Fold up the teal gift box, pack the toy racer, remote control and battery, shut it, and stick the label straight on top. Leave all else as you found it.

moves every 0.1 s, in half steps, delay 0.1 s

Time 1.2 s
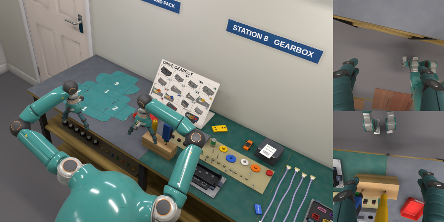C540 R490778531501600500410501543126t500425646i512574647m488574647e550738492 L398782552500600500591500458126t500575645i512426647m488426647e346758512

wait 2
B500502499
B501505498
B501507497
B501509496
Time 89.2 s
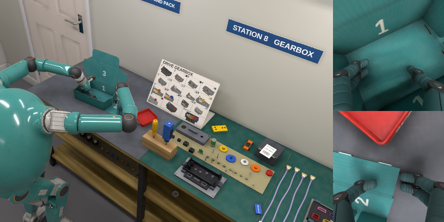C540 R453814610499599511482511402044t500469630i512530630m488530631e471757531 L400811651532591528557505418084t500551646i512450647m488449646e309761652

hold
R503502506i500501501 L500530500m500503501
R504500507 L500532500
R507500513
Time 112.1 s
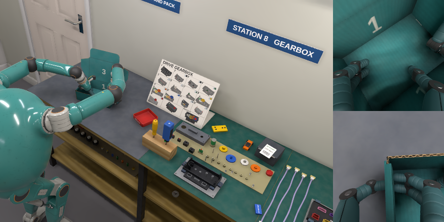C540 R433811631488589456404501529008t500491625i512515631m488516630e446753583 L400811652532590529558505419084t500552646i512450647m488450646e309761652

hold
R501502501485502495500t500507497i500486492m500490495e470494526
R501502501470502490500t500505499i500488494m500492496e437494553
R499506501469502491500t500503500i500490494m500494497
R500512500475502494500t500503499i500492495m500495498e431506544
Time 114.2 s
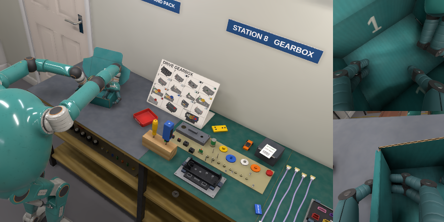C540 R433812632494576436405515527006t500487629i512509629m488511628e420751600 L400811652532590529558505419084t500551645i512450647m488450646e309761652

hold
hold
R502528487
hold
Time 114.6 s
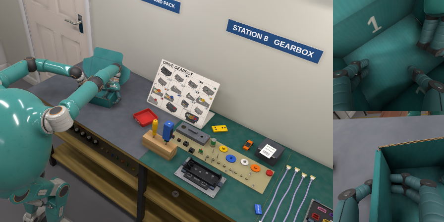C540 R433812632494576435405515527006t500487629i512509629m488511628e417752601 L400811652532590529558505419084t500551645i512450647m488450646e309761652

hold
R504522490499506504500 Lt500499500
R504516493507504502500
R503508494511504500500e537436481 Lm500506502
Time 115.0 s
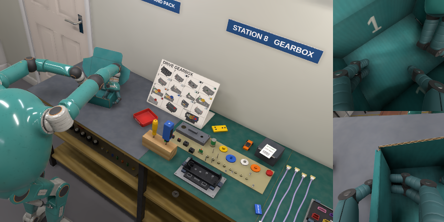C540 R433813632494578438405515527006t500487629i512509629m488511628e418748600 L400811652532590529558505419084t500551645i512450647m488450646e309761652

R504498499518504499500e543438475
R501490501523502500500
R500488503518500510500e542460471
R499492501507500519500t500504498i500494497m500495498e540504481
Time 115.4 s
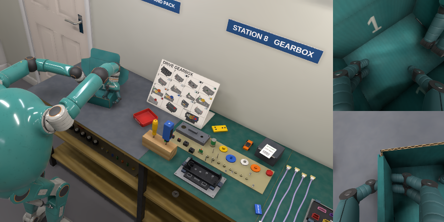C540 R433811632496586449405512529006t500489629i512511630m488513630e426732595 L400811652532590529558505419084t500551645i512450647m488450647e309760652

R500498503490502518500e516548502 Le499518499
R500502503479502515500i500494497
R500506500477502511500 Lt500499501
R500514497481502507500i500494497
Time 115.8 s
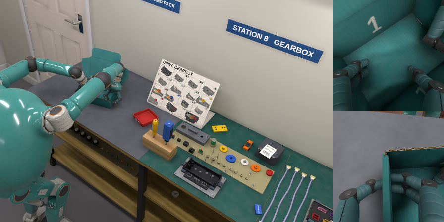C540 R433811632484580442405503530005t500489629i512510630m488511629e427744596 L400811652532590529558506419084t500551645i512450647m488450647e309760652

R501520496484502504500e456568523 Lm500505501
R499522499490498504500e454560519
R497522500t500505498i500495498m500498500e474542511 Lm500506501
hold
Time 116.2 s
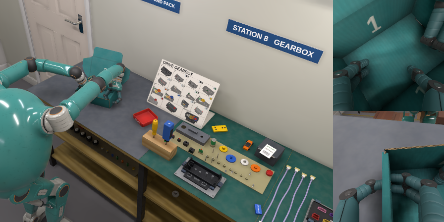C540 R433811632483577438405502530005t500489629i512510630m488511629e421752599 L400811652532590529558505419084t500551646i512450647m488449647e309761652

Lt500501500
R497518494
Lm500507501
hold
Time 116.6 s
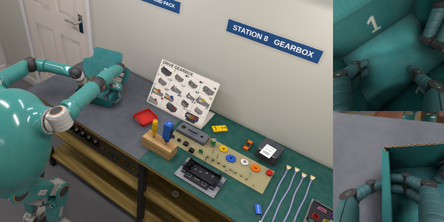C540 R433811633483578439405502530005t500488629i512510631m488511629e420752600 L400811652532590529558505419084t500551646i512450647m488449647e309761652

Lt500501500
hold
R496518490
Lt500501500
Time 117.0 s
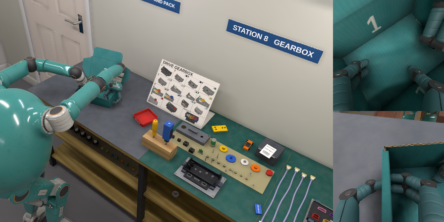C540 R433811633483578440405502530005t500488629i512510631m488511629e420751600 L400811652532590529558505419084t500551646i512450647m488449647e309761652

hold
Lt500502500
hold
R495524489489500503500
R493530487487500504500
